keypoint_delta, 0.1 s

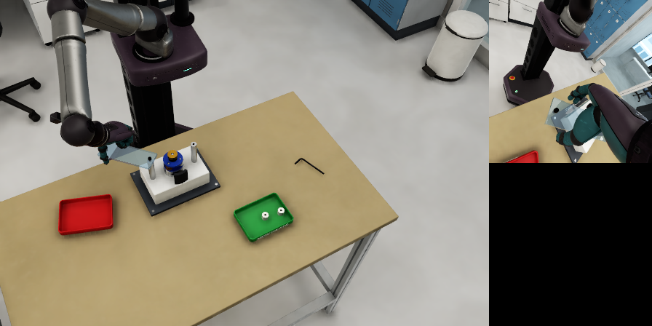R -309 1102 853, 0 100 0, 47 0 89, 72, tips 15 3 124, 24 90 126, 6 90 125, -10 40 66, -21 39 60. Base. Camera 1255, 4 80 60, 100 -5 0

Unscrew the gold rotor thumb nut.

R501488500500500510500499491t500506500i500495500m500494500r500500500l500500500 B500500500
